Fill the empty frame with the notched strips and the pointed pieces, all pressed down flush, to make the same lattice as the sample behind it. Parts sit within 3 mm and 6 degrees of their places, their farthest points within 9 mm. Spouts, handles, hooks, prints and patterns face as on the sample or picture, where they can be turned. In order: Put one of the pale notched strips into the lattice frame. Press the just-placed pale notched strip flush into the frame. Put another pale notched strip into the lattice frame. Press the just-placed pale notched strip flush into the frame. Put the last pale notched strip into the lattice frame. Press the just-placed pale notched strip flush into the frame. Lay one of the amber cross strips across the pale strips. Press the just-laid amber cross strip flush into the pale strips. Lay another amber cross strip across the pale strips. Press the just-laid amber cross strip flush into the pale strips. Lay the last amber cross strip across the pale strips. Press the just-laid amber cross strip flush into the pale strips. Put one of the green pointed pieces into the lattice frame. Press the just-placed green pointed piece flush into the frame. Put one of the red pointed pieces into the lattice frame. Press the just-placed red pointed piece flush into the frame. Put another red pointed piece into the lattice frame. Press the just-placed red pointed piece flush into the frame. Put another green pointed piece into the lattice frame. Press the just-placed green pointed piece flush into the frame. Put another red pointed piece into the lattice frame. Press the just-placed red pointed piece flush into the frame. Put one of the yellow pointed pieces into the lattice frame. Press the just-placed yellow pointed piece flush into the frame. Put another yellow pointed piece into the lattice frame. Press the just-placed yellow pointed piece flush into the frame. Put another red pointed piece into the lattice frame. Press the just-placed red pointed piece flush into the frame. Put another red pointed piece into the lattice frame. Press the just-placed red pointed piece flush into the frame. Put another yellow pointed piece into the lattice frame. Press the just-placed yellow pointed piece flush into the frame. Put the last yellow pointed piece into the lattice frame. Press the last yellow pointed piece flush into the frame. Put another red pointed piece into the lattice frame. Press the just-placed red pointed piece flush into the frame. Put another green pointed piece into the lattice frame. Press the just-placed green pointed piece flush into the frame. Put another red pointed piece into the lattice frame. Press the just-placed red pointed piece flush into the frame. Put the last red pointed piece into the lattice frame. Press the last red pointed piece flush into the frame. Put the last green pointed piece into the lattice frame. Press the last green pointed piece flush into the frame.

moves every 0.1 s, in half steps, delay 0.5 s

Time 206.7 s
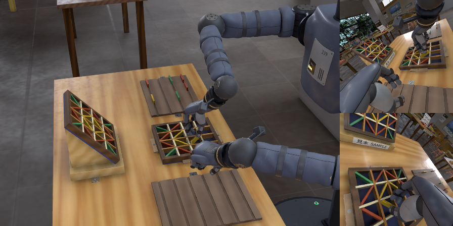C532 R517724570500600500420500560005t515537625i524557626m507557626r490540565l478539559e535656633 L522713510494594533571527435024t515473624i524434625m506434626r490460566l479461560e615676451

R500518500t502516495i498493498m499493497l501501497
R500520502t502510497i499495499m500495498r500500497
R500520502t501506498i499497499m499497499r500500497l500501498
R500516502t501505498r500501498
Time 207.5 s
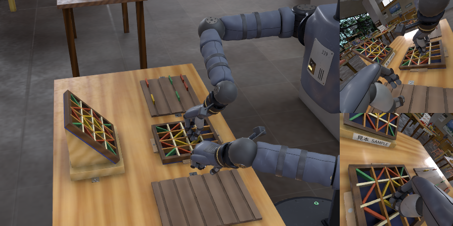C532 R517728570500600500420500561000t515545624i523552626m506552625r490540562l479540556e535659632 L522713510494594533571528435024t515473624i524434625m506434626r490460566l479461560e615676451

R500514502t501505499
R500508500t501500499i500501499m500501499r500500501l500499501
R500500500t501490500i501510501m501508500r500500502l500500502
R500488500t501485501i501511501m501511500r500499503l500500502
R498472504500496500500t501482501i500512500m500511501r500500502
R488462525500488502500t500488501r500500502l500500501
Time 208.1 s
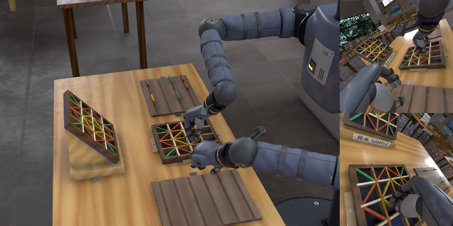C532 R516728570500600500420500561000t514545624i523552625m506553625r490541562l478540556e535659632 L522713510494594533571528435024t515473624i524434625m506434626r490460566l479461560e615676451

R476464550500480502500t500495500
R466478573500476500500i500501500m500501500e504470589
R459492585500474498500l501499501e511476601
R458498587500474498500e519484606
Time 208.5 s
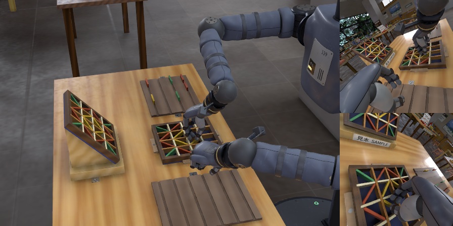C532 R516727570500600500420500560011t515535624i524561626m507561625r490540564l478540558e535659632 L522713510494594533571527435024t515473624i524434625m506434626r490460566l479461560e615676451

R458498587500472500500e527486605
R456498587500472502500e533492601
R458500589500474500500e540498598
R458500589500474500500e544496590
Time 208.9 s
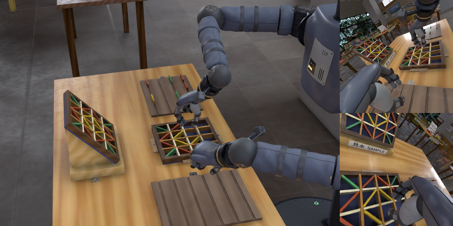C532 R509721585500600500411500545024t515527624i524566625m506566625r490540566l478540559e536652651 L522713511494594533571528435024t515473624i524434625m506434626r490460566l479461560e615676451

R458498587500474500500e549494585
R456498587500474500500e548500572
R456498587500472500500e550506569
R458500589500472500500e549502558
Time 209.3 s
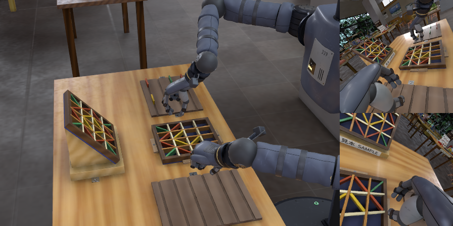C532 R500720604500600500403500525024t515527624i524566625m506566625r490540566l479539560e543650674 L522713510494594533571528435024t515473624i524434625m506434626r490460566l479461560e615676451

R458500587500474500500
R459502581500476500500
R464508571500478502500
R480520544500484502500
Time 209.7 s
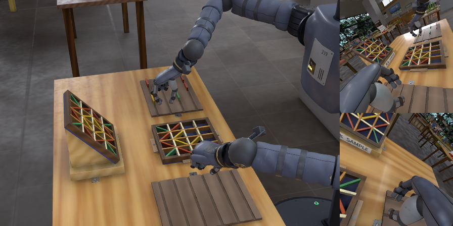C532 R490720623500600500400500504024t515527624i524566625m506566625r490540566l479539560e554650690 L522713510494594533571528435024t515473624i524434625m506434626r490460566l479461560e615676451

R492526517500492500500
R498518504
R500506500
hold
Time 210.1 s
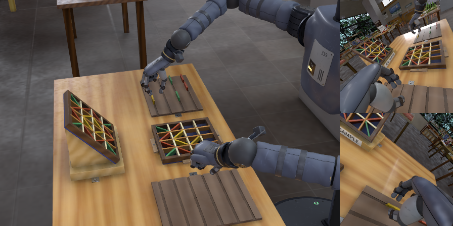C532 R482721640501600500401501488024t515527624i524566625m506566625r490540566l479539560e561651698 L522713511494594533571528435024t515473624i524434625m506434626r490460566l479461560e615677451

hold
R498514500500504500500t500504500i500496500m500496500
R496528500500508502500t500505500i500495500m500495500e487504489
R498530498t500505500i500495500m500495500
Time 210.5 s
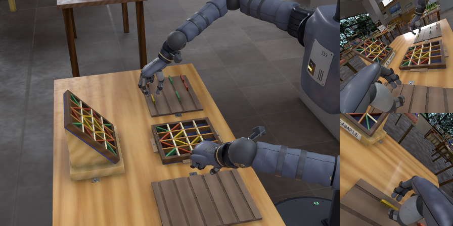C532 R480725644500600500402500482024t515527624i524566625m506566625r490540566l479539560e562653699 L522713510494594533571527435024t515473624i524434625m506434626r490460566l479461560e615677451

R500524500500502500500t500504500i500495500m500495500
Rt500504500i500495500m500495500
R500504500t500504500i500495500m500495500
R500502500t500505500i500494500m500494500
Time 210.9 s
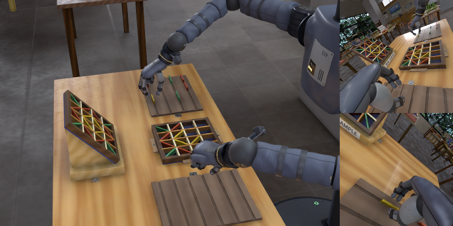C532 R480727644500600500401500484020t515529624i524564625m506564626r490540566l479539560e562653699 L522713511494594533571527435024t515473624i524434625m506434626r490460566l479461560e615677451

Rt500505500i500494500m500494500
Rt500506500i500494500m500497500
Rt500505498i499498499m500498498
Rt501512496i498496498m500495497r500500498l500500498
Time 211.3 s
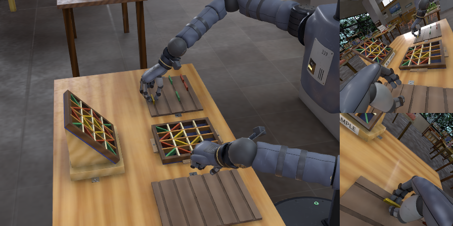C532 R480731644500600500401500486008t515534625i524557626m506557626r490540566l479539560e560654698 L522713511494594533571528435024t515473624i524434625m506434626r490460566l479461560e615676451

Rt502517493i497493496m499492495r500500497
R502500500t502518493m499492496l501500497
R502486500i499493496r500500497
R502470498t502516494i499492496r500500497l501501497
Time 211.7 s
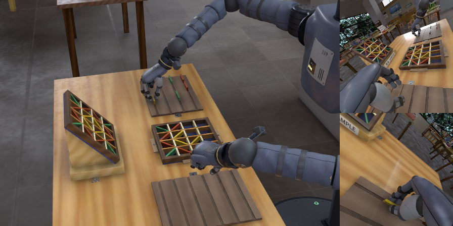C532 R480730644500600500401500486003t515536626i525553627m506554626r490540566l479539560e560654698 L522713510494594533571528435024t515473624i524434625m506434626r490460566l479461560e615676451

R510454481500490500500t502515494m500491495
R522448460500480502500i498491496r500500497l500500498
R536464437500474502500l500500498
R545486420500468500500m499492496r499500497l500500498e489492489
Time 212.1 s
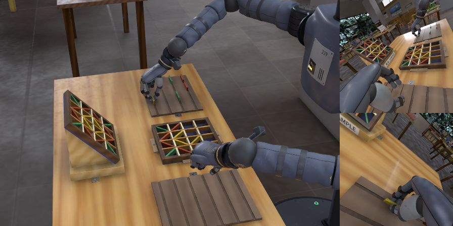C532 R480730644500600500401500486001t515538624i523554626m506554626r491540563l479539557e560654698 L522713510494594533571527435024t515473624i524434625m506434626r490460566l479461560e615676451

R548496414500466500500e483488483
R548498412500468500500
R550500412500468500500r500501499l500501499
R550500412498468500500
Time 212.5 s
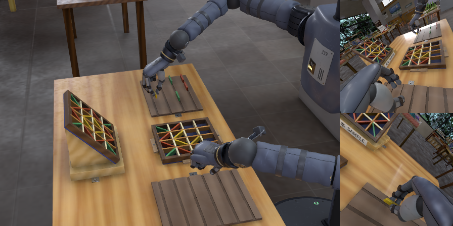C532 R483721638499600500403499477001t515538624i524553625m507554625r491540560l479540554e562651699 L522713510494594533571527435024t515473624i524434625m506434626r490460566l479461560e615676451

R550500414498468500500
R550500414498468500500r500501499l500501499e471494465
R550500414498468500500e468494457
R548500414500468502500e468494455
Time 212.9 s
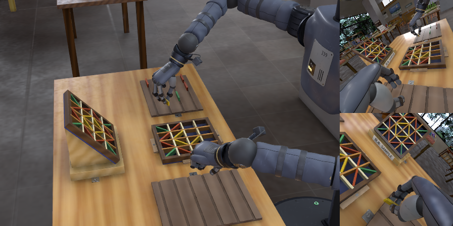C532 R495720616499600500413499450001t515538624i524553625m506554625r490540558l479540552e558650694 L522713510494594533571527435024t515473624i524434625m506434626r490460566l479461560e615677451

R545506418500470502500r500502499
R540512429498474500500
R524520456498484500500
R507526485
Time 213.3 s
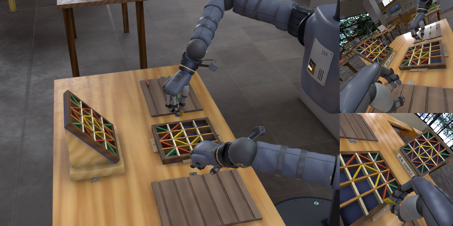C532 R506720596499600499428498430001t515538624i524553625m506554625r490541556l478541551e551649687 L522713510494594533571527435024t515473624i524434625m506434626r490460566l479461560e615676451

R502520498
hold
hold
hold
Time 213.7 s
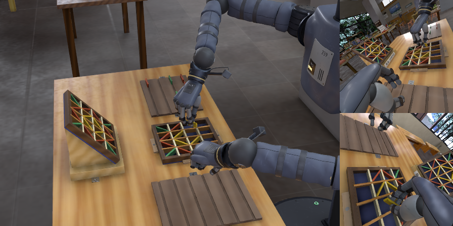C532 R514722582499600498442498419001t515538624i524553625m506554625r490543556l478542551e546649679 L522713510494594533571527435024t515473624i524434625m506434626r490460566l479461560e615676451

R504502500507500509500
R506504499513500517500
R504508498509502515500
R502510498
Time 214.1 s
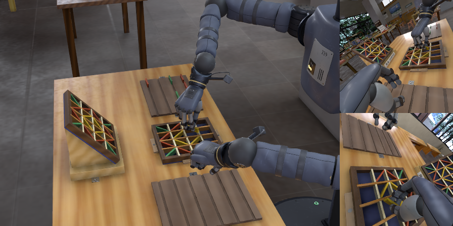C532 R515725581498600498443497418001t515538624i524553625m506554625r490543556l478542551e545652677 L522713511494594533571527435024t515473624i524434625m506434626r490460566l479461560e615676451

R500508500500500500500
R500506500
R500504500498500496500
R500504500495500494500
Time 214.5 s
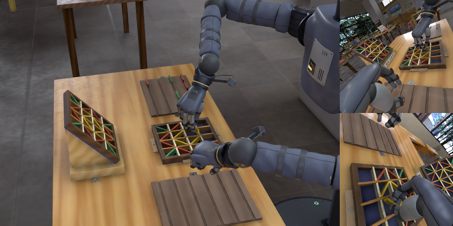C532 R515726581490599504442497418001t515538624i524553625m506554625r490543556l478542551e544653675 L522713510494594533571527435024t515473624i524434625m506434626r490460566l479461560e615676451

R498504502495500494500
R498506502495500494500
Re500492500
R500502502
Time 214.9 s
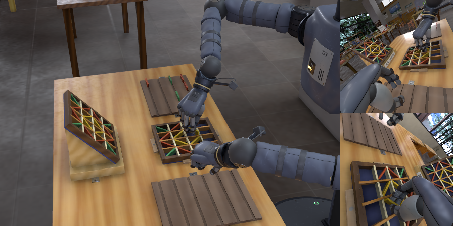C532 R515728581491600504442497418001t515538624i524554625m506554625r490543556l478542551e544654675 L522713510494594533571527435024t515473624i524434625m506434626r490460566l479461560e615676451

hold
hold
Rt501511496i498493497m500494497
Rt500504499i499498499m500498499
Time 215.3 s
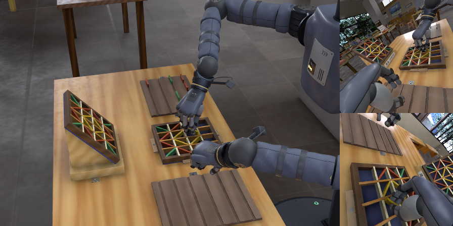C532 R515728581495600500442497418001t515538624i524553625m506554625r490543556l478542551e544654676 L522713511494594533571527435024t515473624i524434625m506434626r490460566l479461560e615676451

R500498500t500499500i500501500m500501500
Rt500498500i500502500m500502500
R500494500t500497500i500503500m500503500
R500488500500500498500t500497500i500503500m500503500
R498480502501502494500
R496478504501506490500t500499500i500503500m500503500r500498504l500499504
R498486502501504492500l500499503
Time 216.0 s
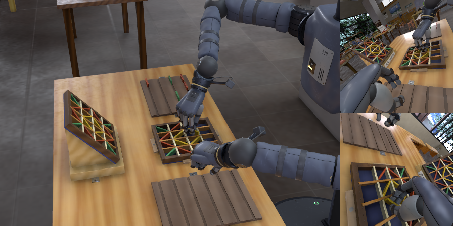C532 R515728581495600500442497418004t515536624i524555625m506556625r490543556l478542551e544653676 L522713510494594533571527435024t515473624i524434625m506434626r490460566l479461560e615676451

Rr500498507l501498506
R500500500r500500504l500499503
Rr500500502l500500503
Rt500503500i500496500m500496500r500499504l500499503
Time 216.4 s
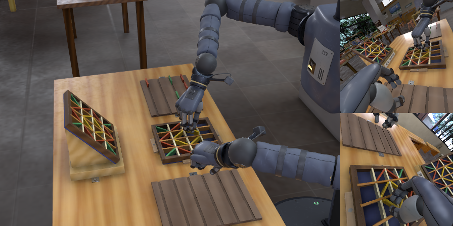C532 R515725582498600500441499419010t515534624i524558625m506559625r490543556l478542551e544651676 L522713510494594533571527435024t515473624i524434625m506434626r490460566l479461560e615676451

Rt500504500i500495500m500495500
R500500498498502500500i500495500m500495500
R500502498t500503500i500495500m500495500
R500506500500500500500t500503500i500495500m500495500
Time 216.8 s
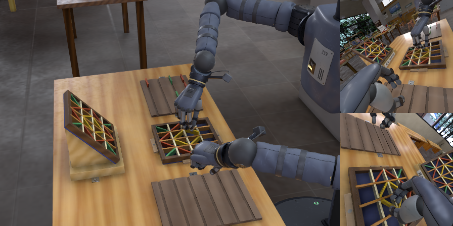C532 R514724582500600500440501420012t515534624i524560625m506561625r490541562l478540557e544649676 L522713510494594533571527435024t515473624i524434625m506434626r490460566l479461560e615676451

R500512500t500503501m500495500
R500516500t500503501
R500518502t500504500m500499500
R502522502t501507497i499496499m500497498r500501499l501501499
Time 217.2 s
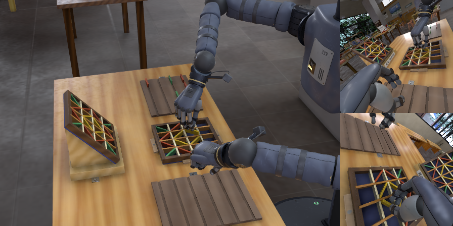C532 R514724581500600500440500420003t515537624i524555625m506556625r490540566l478539559e544650676 L522713510494594533571527435024t515473624i524434625m506434626r490460566l479461560e615676451

R502520502r500501498
R500518502l500501498
Rr500500498l500500498
Rm499497499
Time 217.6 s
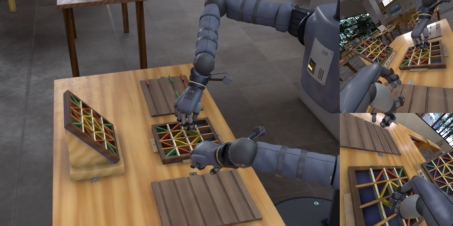C532 R514727581500600500440500420000t515540625i524551626m506551626r490540566l478539559e544652676 L522713510494594533571528435024t515473624i524434625m506434626r490460566l479461560e615676451

Rr499500498
hold
Ri499498499
R500506502t500501499i501505501m500502500r500500501
